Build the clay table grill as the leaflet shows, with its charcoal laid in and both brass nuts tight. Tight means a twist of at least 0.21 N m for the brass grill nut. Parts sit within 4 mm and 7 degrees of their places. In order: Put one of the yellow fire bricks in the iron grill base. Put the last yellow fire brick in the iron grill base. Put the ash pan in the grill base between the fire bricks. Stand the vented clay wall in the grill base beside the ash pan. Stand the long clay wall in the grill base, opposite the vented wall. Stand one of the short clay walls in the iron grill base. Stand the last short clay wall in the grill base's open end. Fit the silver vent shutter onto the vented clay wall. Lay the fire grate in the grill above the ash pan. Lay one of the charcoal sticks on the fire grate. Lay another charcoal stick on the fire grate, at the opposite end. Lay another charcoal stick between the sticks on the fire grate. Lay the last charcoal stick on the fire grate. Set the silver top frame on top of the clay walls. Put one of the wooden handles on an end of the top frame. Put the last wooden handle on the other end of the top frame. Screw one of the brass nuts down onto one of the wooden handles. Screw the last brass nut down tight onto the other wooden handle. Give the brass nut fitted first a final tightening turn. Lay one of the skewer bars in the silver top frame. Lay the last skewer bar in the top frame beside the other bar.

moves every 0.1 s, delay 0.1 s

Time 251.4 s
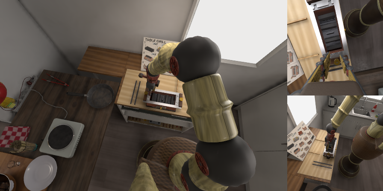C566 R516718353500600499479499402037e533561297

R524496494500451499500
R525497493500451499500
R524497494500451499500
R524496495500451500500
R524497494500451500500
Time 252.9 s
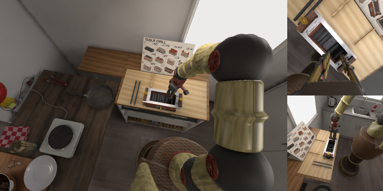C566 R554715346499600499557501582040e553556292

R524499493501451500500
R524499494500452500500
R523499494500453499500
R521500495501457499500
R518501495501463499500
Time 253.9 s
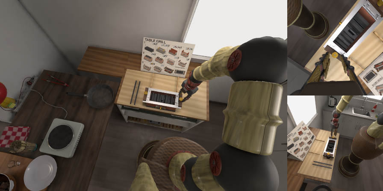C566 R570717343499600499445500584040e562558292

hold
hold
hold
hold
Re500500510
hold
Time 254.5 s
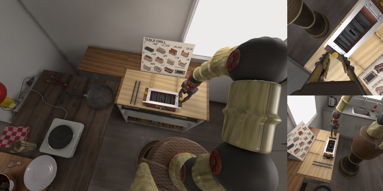C566 R570718343499600499446500584040e563558293

hold
hold
R500499498
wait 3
R500499498
hold
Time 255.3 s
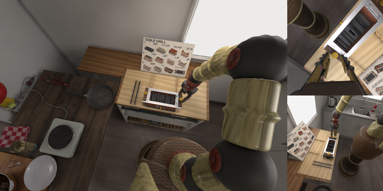C566 R570718343499600499446500584040e562558293

hold
hold
R500502499500503500500
R500507498500506500500
R500514498500505499500
R501517499500503499500
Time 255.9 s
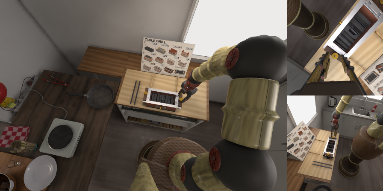C566 R570721343499600499450501587040e563560296

R501515499500502500500
R501509498501501500460
R500503498501500500500
hold
hold
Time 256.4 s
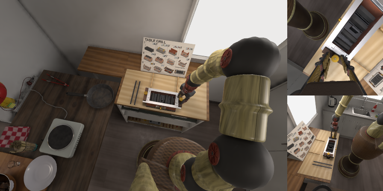C566 R570727343500600499452501588038e563563298

hold
hold
hold
hold
R501499498500504500500
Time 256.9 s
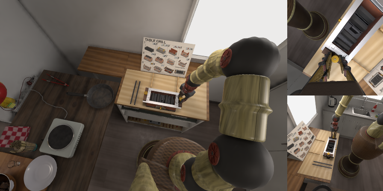C566 R570727343500600499452501588025e563563298

R501499498500525500500
R501499498500547500500
R501499498500560500500
R501499498500562500500
R501499497500563500500
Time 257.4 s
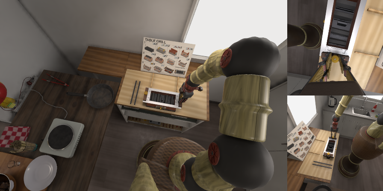C566 R570727343500600500517501599025e563563298

R501499497500563500500
R501499496500563500500
R501499496500563500500
R500498496500563500500
R500498495499563501500
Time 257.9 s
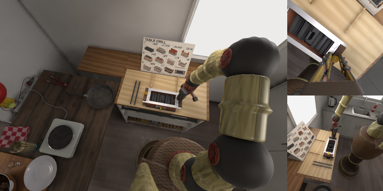C566 R570727343501600500598499517025e563563297

R499498495499563501500
R499498495499561500500
R498498496499552500500
R498498496500542500500
R498498498500537501500
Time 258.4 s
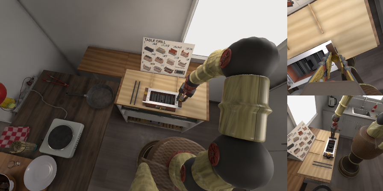C566 R570727343501600499570498429026e562563298

R499498499500536501500
R500498499500536501500
R500498499500536500500
R501498498500536500500
R501498498500536500500
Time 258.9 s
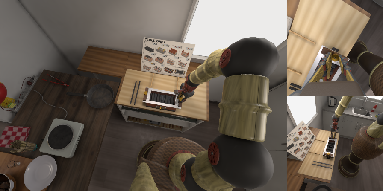C566 R570727343500600498521498402025e563563298

R501498498500536500500
R501498498500536500500
R501498497500536500500
R501498497500536500500
R500498497500536500500
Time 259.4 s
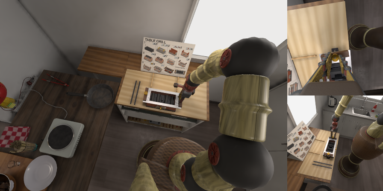C566 R570727343500600499459499409026e563563298

R499498498500536500500
R500498498499535500500
R500498498499535500500
R500498497500535500500
R500498496500533500500
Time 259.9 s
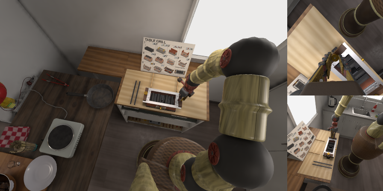C566 R570727343500600498413499450026e563563297

R500498496500522500500
hold
R500498498499502501500
hold
hold
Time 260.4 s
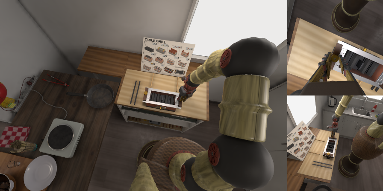C566 R570727343500600499403500474025e563563298

R500498498500500500510
hold
hold
hold
hold
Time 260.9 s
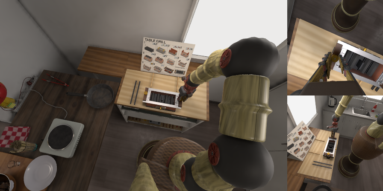C566 R570727343500600498403500474029e563563298

hold
R501498500
R501493499
R499487499500499500485
R495482501500495500500
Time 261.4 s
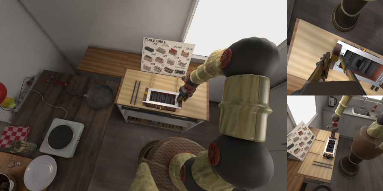C566 R570725343500600498403500474035e562562297

R488480503500489500500
R478480506500480500500
R469481509500471501500
R463484512500465501500
R460487513500463501500
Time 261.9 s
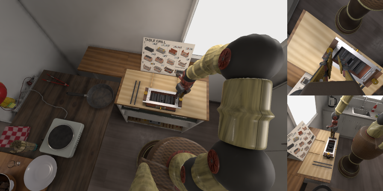C566 R559716347500600499418499443020e554557294

R459490512500462501500
R460491512500462501500
R460493512500462501500
R459494513500462501500
R459497512500462501500
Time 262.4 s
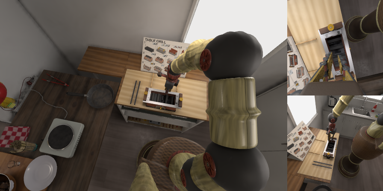C566 R538712353501600498472499404020e543557295

R459498513500462501500
R459501513500462501500
R459502513500461501500
R459505512501461501500
R460506512501462501500
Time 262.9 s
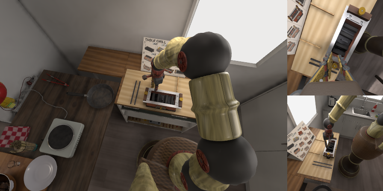C566 R517713361502600498541498409020e532562299

R460510512500463501500
R461513513500463501500
R462520512500464501500
R464525511501466501500
R470532508501471501500
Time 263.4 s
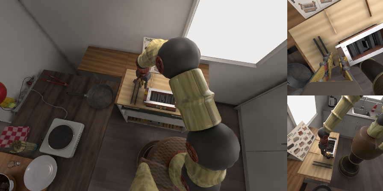C566 R496721367502600498589498454020e520573306

R477536506501478501500
R486539503501486501500
R493537501501493501500
R499530499
R501522499501500500500
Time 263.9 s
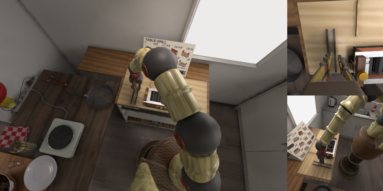C566 R487740370502600499598498482020e514588313

R501513499
R501507498
hold
R501500499
R501499499
